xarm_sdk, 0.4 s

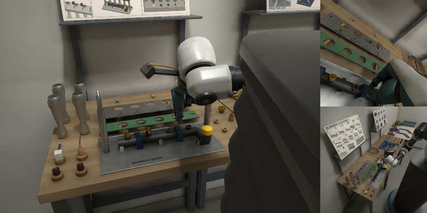R 225 -420 77, 0 0 -100, 23 -97 0, 0, tips 14 42 124, 17 51 126, 7 45 63, -10 43 56, -22 42 51. Base. Camera 191 156 393, 13 -89 -44, -99 -14 -2
arm.set_servo_cartesian([224.9, -420.2, 76.6, 179.9, -0.3, 13.4])
arm.set_gripper_position(0)
arm.move_thumb(14.5, 42.0, 124.1)
arm.move_index(16.7, 51.2, 125.5)
arm.move_middle(6.6, 44.8, 62.8)
arm.move_ring(-10.5, 43.0, 55.8)
arm.move_little(-21.9, 41.8, 50.6)
base.move(0.0, 0.0, 0.0)

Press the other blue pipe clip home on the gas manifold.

arm.set_servo_cartesian([224.6, -422.1, 60.6, 179.9, -0.2, 13.4])
arm.move_thumb(16.9, 56.4, 118.5)
arm.move_index(19.4, 37.5, 119.6)
arm.move_ring(-10.7, 43.3, 55.6)
arm.move_little(-21.4, 41.6, 50.6)
